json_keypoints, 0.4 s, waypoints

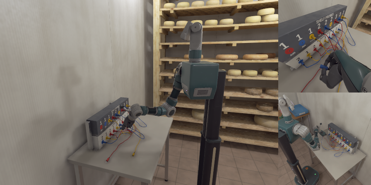R 536 -74 143, 50 19 -85, 2 -98 -21, 2, tips 18 34 106, 19 57 108, 7 44 65, -10 42 58, -22 41 53. Base. Camera 411 1027 733, -1 -96 -27, -100 1 -2
{"arm": {"points": [476.5, -97.1, 244.4, 536.2, -63.6, 145.2, 536.7, -84.8, 140.7], "thumb": [18.4, 33.9, 106.2], "index": [18.8, 56.9, 107.7], "middle": [6.7, 44.3, 65.4], "ring": [-10.1, 42.5, 57.6], "little": [-21.9, 41.1, 52.5]}, "base": [0.0, 0.0, 0.000]}

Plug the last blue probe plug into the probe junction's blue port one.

{"arm": {"points": [514.2, -111.9, 259.5, 578.2, -94.7, 158.9, 572.9, -113.4, 154.3], "thumb": [18.7, 37.1, 105.0], "index": [19.5, 52.8, 105.6], "middle": [6.8, 44.3, 65.5], "ring": [-10.0, 42.5, 56.6], "little": [-21.1, 40.5, 51.8]}, "base": [0.2, 0.0, 0.000]}
